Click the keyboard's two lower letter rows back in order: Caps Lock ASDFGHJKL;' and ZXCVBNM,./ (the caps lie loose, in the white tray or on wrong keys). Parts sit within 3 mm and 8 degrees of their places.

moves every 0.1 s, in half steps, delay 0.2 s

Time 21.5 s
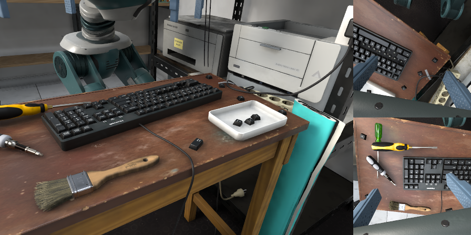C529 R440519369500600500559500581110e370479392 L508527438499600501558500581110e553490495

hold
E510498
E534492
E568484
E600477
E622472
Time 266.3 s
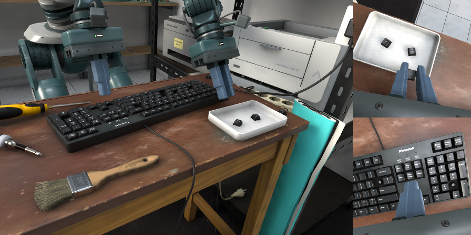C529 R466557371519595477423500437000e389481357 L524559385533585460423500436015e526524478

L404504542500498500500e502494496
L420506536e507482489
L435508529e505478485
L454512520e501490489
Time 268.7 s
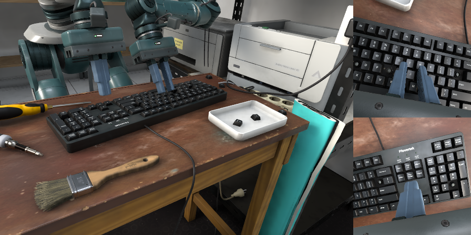C529 R466557371519595477423500437000e389481357 L497565397534585461424500435019e525524477

hold
L497502503500500500482
L497504505
L498506504
L500506500
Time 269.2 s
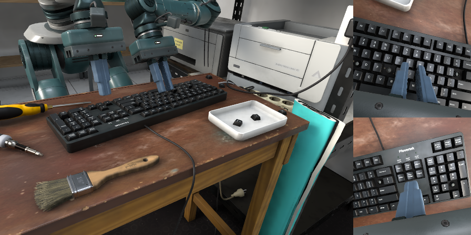C529 R466557371519595477423500437000e389481357 L496565397534585461424500435006e525525477

L500508500
L500514500
L500530500
L500542500
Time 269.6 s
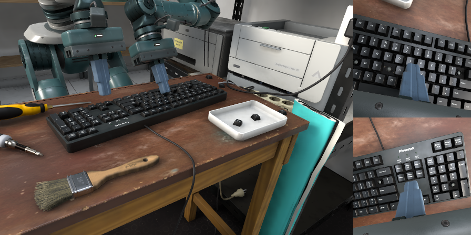C529 R466557371519595477423500437000e389481357 L496567397534585460424500435000e525525478

L501546502
hold
hold
hold
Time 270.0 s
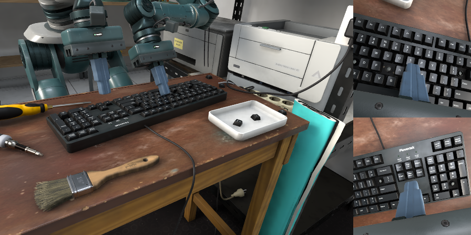C529 R466557371519595477423500437000e389481358 L496567397536584458424500435000e524526478

hold
L500528500
L500512500
L500498500
L501484502
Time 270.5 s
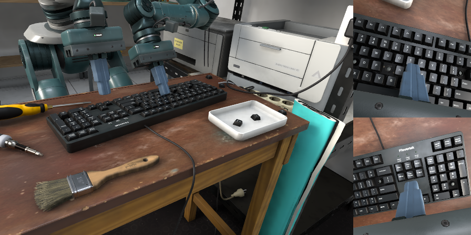C529 R466558371519595477423500437000e389482357 L496567397535585460424501435000e525526478

L511470507501500502500
L523468517501494502525e522470507
L545476535503478503500e534460518
L568482552504464505500e537462531
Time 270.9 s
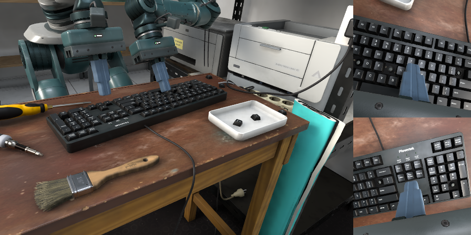C529 R466557371519595477423500437000e389481357 L499563399534586462425501434000e527523478

L580490563505456506500e535472544
L587496568505450509500e534468550
L588498570505448509500e531472555
L589500571504448507500e524482559
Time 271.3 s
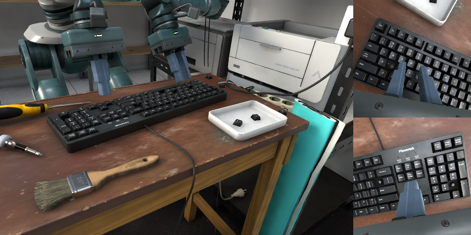C529 R466557371519595477423500437000e389481357 L513560410540588474445500417025e535515487

L584504568504452507500
L578508565504454507500
L566514556501462507500
L553518544501472504500
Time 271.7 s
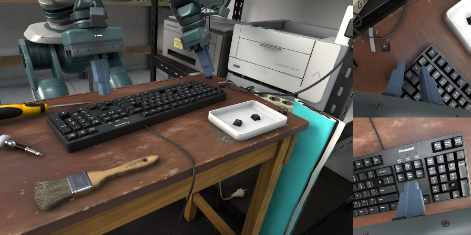C529 R466557371519595477423500437000e389481357 L531560425541591492479500402025e539512500

L535522528501484502500
L519522513
L507516505
hold
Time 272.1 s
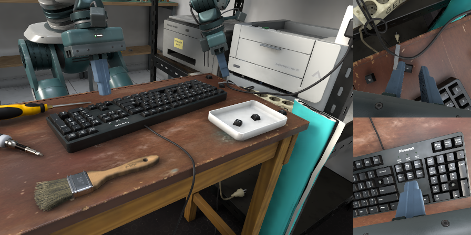C529 R466557371519595477423500437000e389481357 L542565433539592500497501400025e540513506

hold
hold
L499512498
L499524498500498500500
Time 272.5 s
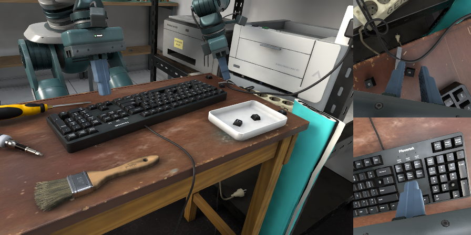C529 R466557371519595477423500437000e389481357 L542566433539592500497501400025e540513506

L500526500
L500520500
L498514501
L500508500
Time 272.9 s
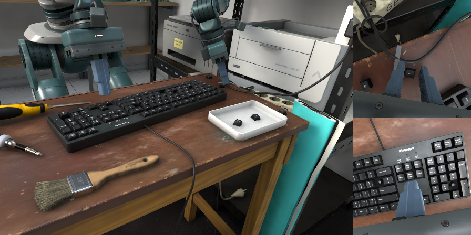C529 R466557371519595477423500437000e389481357 L542571433539592500498501400025e539515506

hold
hold
L500500500500500500496
hold
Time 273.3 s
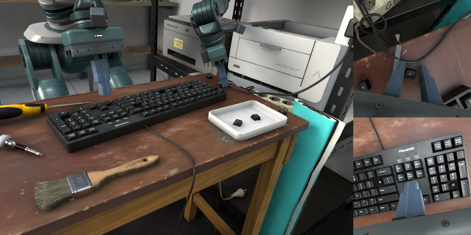C529 R466557371519595477423500437000e389481357 L542571433539592500498501400024e539515506

L500500500500500500496
hold
L500500500500500500496
hold
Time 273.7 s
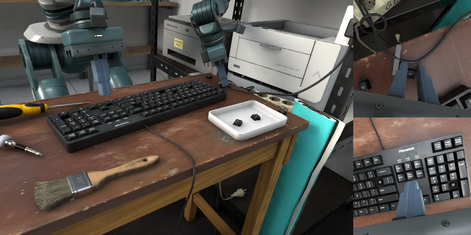C529 R466557371519595477423500437000e389481357 L542571433539592500498501400017e539515506

L500500500500500500496
hold
hold
hold
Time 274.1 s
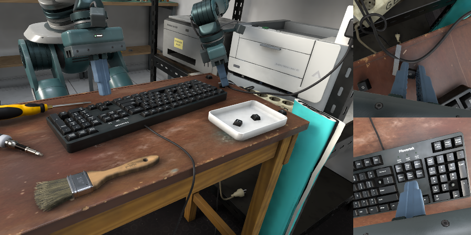C529 R466557371519595477423500437000e389481357 L542571433539592500498501400015e539515506

L500496500
L500488500
L496472498
L493460495500506500500
L486462486500530500500
L478468480500554500500
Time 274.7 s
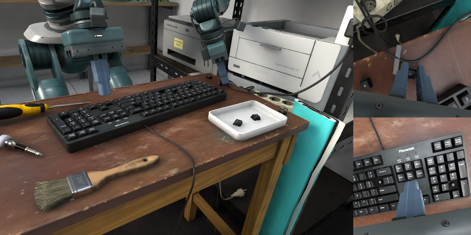C529 R466557371519595477423500437000e389481357 L541566433539592499496501400015e539514506

L472480476500566500500
L474488475500568500500
L475494477501568502500
L473494478501570502500e507480518
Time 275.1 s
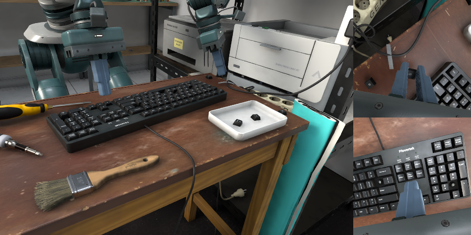C529 R466557371519595477423500437000e389481357 L536561429536592485459501409015e541510509

L473496478500570500500e507480518
L472496479500568500500
L472498479500568500500
L473498481500570500500
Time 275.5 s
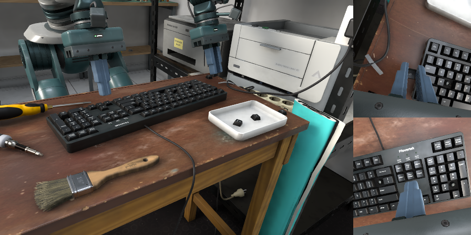C529 R466558371519595477423500437000e389481357 L531560424523592469419501441015e542506512

L472500482500570500500
L472500482501570502500
L472500482501570502500
L472498482500568500500
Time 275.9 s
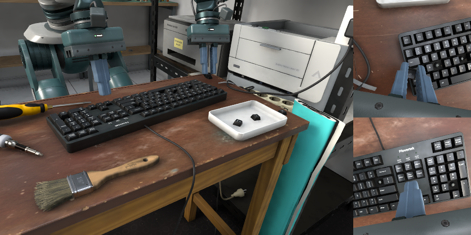C529 R466557371519595477423500437000e389481357 L524560419502592462400500495015e542505513

L470500483500568500500
L471502485500570500500
L471502485500570500500
L471504485500566500500
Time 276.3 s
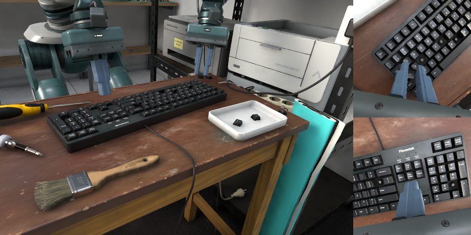C529 R466557371519595477423500437000e389481357 L518560416485592465408499539015e543505508

L476510487502552499500
L481514490500534500500
L489510493499516498500
hold
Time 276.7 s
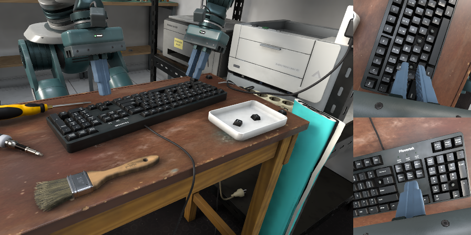C529 R466558371519595477423500437000e389481357 L512562413471592475434499575015e542506500

L500502500500502500500
hold
L500500500
hold
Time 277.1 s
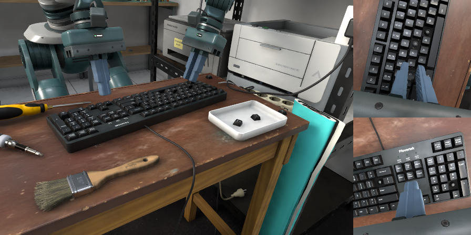C529 R466557371519595477423500437000e389481357 L512562413470592476436500577015e541506500

hold
L502510499500498500500
L503520500500496500500e500500500
L501522502
L501516502
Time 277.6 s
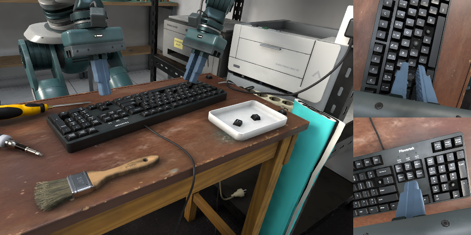C529 R466557371519595477423500437000e389481357 L512565413470592475435499576015e541507500

L500514500
L500510500500500500510
L500504500500500500505
hold
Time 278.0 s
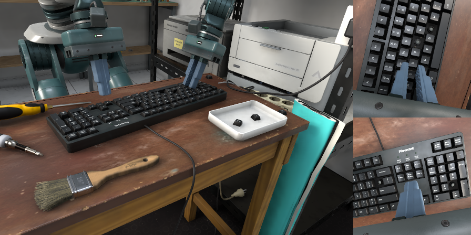C529 R466557371519595477423500437000e389481357 L512567413470592475435500576023e541507500

hold
hold
L500498500
L500492500
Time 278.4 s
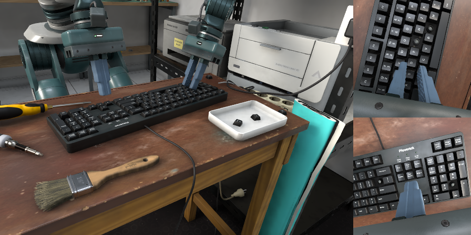C529 R466557371519595477423500437000e389481357 L512567413470592475435500576020e541507500

L500488500
L500488500
hold
hold
